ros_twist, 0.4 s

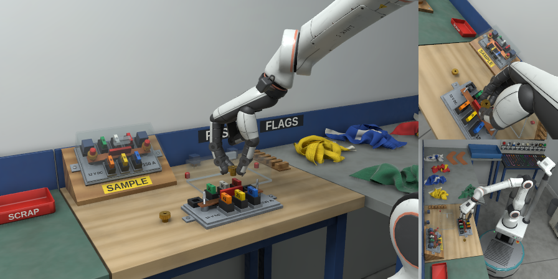R 373 -363 112, 2 1 -100, 88 -47 1, 15, tips 22 47 176, 34 83 178, 8 83 178, -14 60 80, -31 60 73. Base. Camera 311 536 415, 12 -96 -26, -99 -12 -2

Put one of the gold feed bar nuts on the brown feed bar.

twist: {linear: {x: -0.120, y: -0.119, z: -0.023}, angular: {x: 0.00, y: -0.01, z: -0.50}}
gripper: {position: 0.000}
thumb: {thumb_x: 0.000, thumb_y: 0.000, thumb_z: 0.000}
index: {index_x: 0.000, index_y: 0.000, index_z: 0.000}
middle: {middle_x: 0.000, middle_y: 0.000, middle_z: 0.000}
ring: {ring_x: 0.000, ring_y: 0.000, ring_z: 0.000}
little: {little_x: 0.000, little_y: 0.000, little_z: 0.000}
cmd_vel: {linear: {x: 0.000, y: 0.000}, angular: {z: 0.000}}
